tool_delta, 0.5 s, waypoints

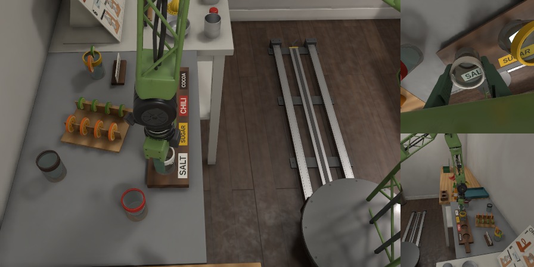R -82 829 482, 1 100 0, 22 0 98, 53. Base. Camera 881, 1 83 56, 100 -1 0

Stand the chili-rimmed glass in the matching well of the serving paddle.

R501500501500500500523 B500500500
